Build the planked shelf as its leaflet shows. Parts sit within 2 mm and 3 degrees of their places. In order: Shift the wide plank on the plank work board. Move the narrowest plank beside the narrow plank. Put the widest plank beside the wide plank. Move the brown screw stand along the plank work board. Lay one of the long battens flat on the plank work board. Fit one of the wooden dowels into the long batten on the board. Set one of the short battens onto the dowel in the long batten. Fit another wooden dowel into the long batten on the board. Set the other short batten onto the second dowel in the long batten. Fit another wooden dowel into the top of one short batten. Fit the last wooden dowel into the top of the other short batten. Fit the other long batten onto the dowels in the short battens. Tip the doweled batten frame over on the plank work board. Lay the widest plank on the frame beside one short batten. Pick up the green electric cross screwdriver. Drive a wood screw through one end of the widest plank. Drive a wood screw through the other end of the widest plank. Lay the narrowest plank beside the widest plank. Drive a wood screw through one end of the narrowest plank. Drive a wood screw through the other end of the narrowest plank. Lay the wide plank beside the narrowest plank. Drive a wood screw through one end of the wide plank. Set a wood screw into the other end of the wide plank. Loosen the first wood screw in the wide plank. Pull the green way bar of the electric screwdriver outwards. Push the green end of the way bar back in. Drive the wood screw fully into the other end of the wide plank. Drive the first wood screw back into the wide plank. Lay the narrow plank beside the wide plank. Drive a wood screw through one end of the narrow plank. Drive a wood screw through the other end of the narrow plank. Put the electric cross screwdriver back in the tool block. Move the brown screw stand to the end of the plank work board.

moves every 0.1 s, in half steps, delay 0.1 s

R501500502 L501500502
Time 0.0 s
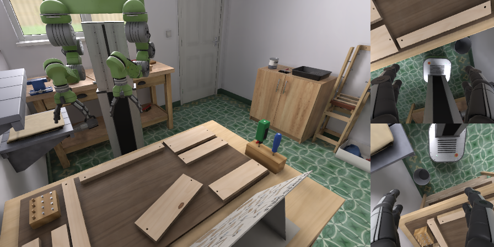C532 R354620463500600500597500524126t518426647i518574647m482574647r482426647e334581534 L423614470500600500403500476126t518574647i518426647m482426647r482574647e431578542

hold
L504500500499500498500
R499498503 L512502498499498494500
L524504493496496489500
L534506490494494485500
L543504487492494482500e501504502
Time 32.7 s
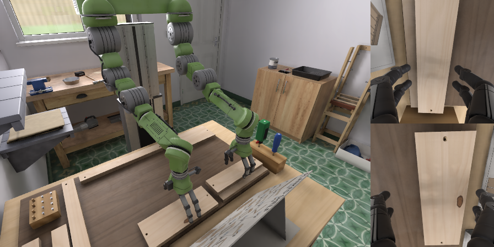C532 R496662371501600500558499418126t518414639i518589638m482588638r482412638e449579427 L562654410501600500440500580088t518552647i518448647m482448647r482552647e524574475

R511496629t500504502i500494504m500494504r500505504e470530584 L573430555500478500500e520502514
R511498629t500509503i500484506m500485506r500516506 L571438552500482500500
R511500629t500499500i500497502m500498501r500502501 L562448545500488500500
R511498628t500504501i500489504m500490504r500511504 L547458533500492500500
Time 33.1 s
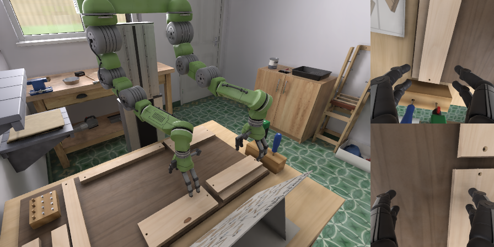C532 R499661397501600499558499418126t518423644i518576644m482576644r482424645e442585446 L577641421500600499429501571088t518552647i518448647m482448647r482552647e529573482

R509498629t500498500i500504499m500504499r500496499 L533468525502494499500
R509498629t500498499i500505498m500505498r500495498 L515480514
R510498630t500497499
R511498628 L498498501500500500500
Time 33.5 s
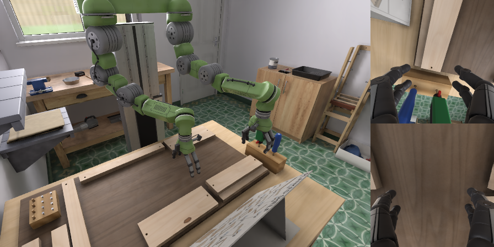C532 R501660423501600499558499418126t518420643i518579644m482579644r482421644e434587460 L583635425500600500427500568088t518552647i518448647m482448647r482552647e532570484

R511500628501500502500
R511500629
R510498630
R509498629
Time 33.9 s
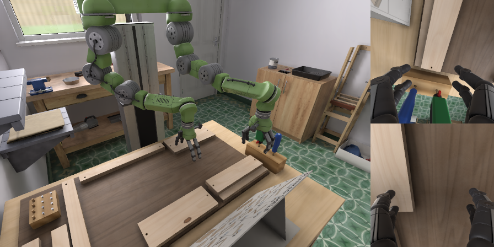C532 R504660449500600499558499418126t518419643i518581643m482581643r482419643e430586468 L583635425500600500427500568088t518552647i518448647m482448647r482552647e532570484

R508498627 L497498502
R509498617
R508498603
R508498583
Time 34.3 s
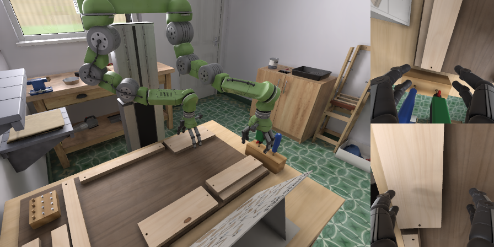C532 R505660473500600499558499418126t518419643i518581643m482581642r482419643e429585472 L583635425500600500427500568088t518552647i518448647m482448647r482552647e532570484

R505500562
R501500534
hold
hold
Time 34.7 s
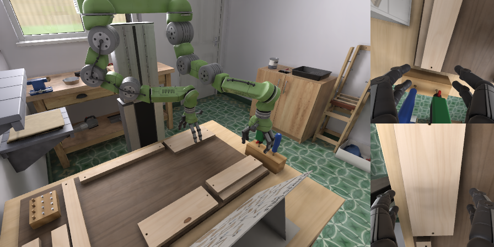C532 R507660484500600499558500418126t518419643i518581643m482581642r482419643e431584475 L583635425500600500427500568088t518552647i518448647m482448647r482552647e532570484

hold
hold
hold
R497500499
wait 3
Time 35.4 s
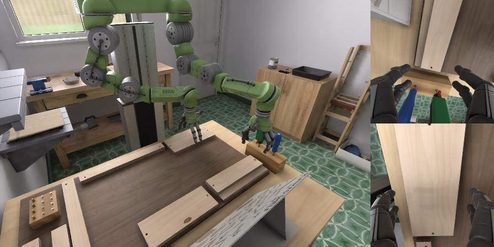C532 R507660483500600500558500418126t518419643i518581643m482581642r482419643e431584475 L583635425500600500427500568088t518552647i518448647m482448647r482552647e532570484

R499516503
R501532506502502499500
R500540504
R499534503
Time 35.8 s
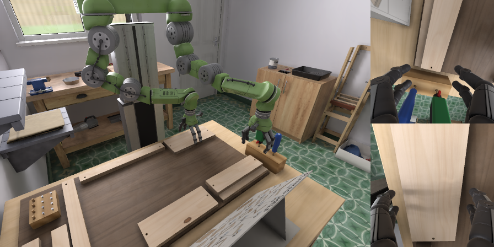C532 R507664484500600500557500418126t518419643i518581643m482581642r482419643e432586475 L583635425500600500427500568088t518552647i518448647m482448647r482552647e532570484

R498520501
hold
hold
R496500500
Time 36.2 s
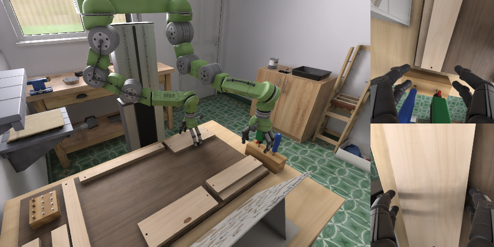C532 R507668484500600500557500418126t518419643i518581643m482581642r482419643e433587475 L583635425500600500427500568088t518552647i518448647m482448647r482552647e532570484

Rt500505503i500497502m500498502r500503502
Rt500507504i500495503m500495503r500505503
Ri500494503m500494503r500506503
Ri500494502m500493502r500506502
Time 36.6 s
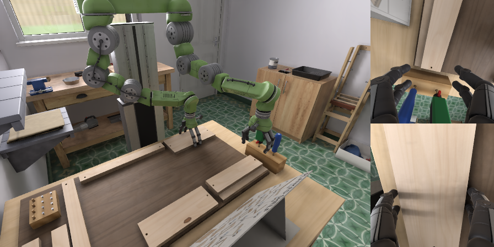C532 R507668484500600500557500418126t518425646i518578645m482578644r482422645e432587475 L583635425500600500427500568088t518552647i518448647m482448647r482552647e532570484

R498498501i500494501r500505501
Rt500501500i500496501m500497501r500504501
Rt500502500i500496501m500493501r500506501
Rt500504500i500499501r500501501
Rt500508503i500486504m500487504r500513504
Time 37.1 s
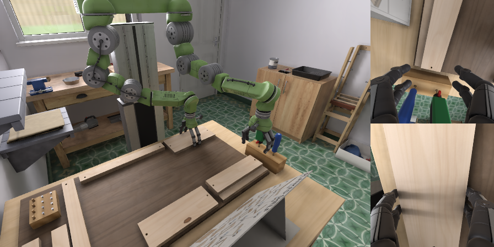C532 R507668484500600500557500418126t518427646i518572646m482572646r482428646e432587475 L583635425500600500427500568088t518552647i518448647m482448647r482552647e532570484

Rt500528506i500455504m500457505r500545505
Rt500549503i500428494m500429495r500573494
Rt500556501i500420488m500420489r500582488
Rt500555500
Rm500420488
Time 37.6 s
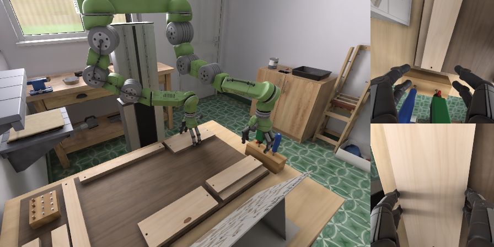C532 R507668484500600501557500418123t518430648i518569647m482569647r482431647e432587475 L583635425500600500427500568088t518552647i518448647m482448647r482552647e532570484

hold
hold
R497476499 L506490490
R497452495 L518482478
R501438465 L531470462
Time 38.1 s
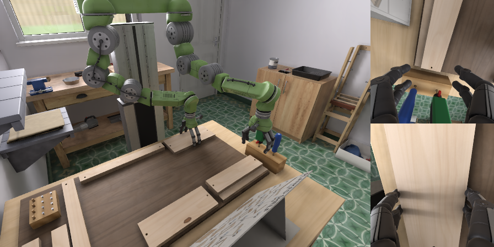C532 R507667484500600501557501418123t518430648i518569647m482569647r482431647e432587475 L583635424500600500427500568088t518552647i518448647m482448647r482552647e533569483

R500442427499500498500 L538468453
R502458395497500499500e494488490 L540464449e544446447
R503474381 L534468455
R503486376496500500500 L526474465
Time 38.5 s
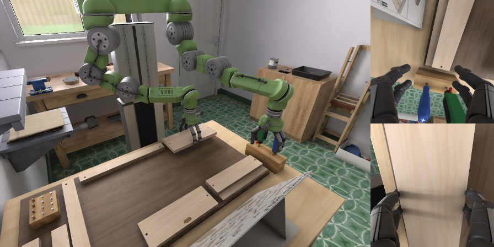C532 R507656471501600500557499418123t518430648i518569647m482569647r482431647e430583472 L591629416500600500427500568088t518552647i518448647m482448647r482552647e541559474

R505486375 L520476475
R506492377 L509486488
R507492374497500499500
R507492374
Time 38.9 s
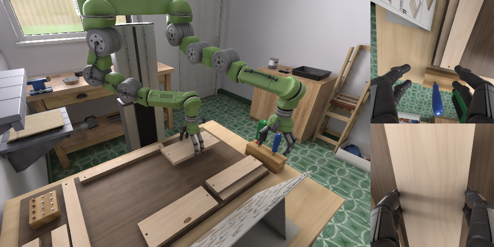C532 R508654446501600499557499418123t518430648i518569647m482569647r482431647e434583467 L596625409500600500427500568088t518552647i518448647m482448647r482552647e546549468

R504492373
R501492373
R497492373
R489492375
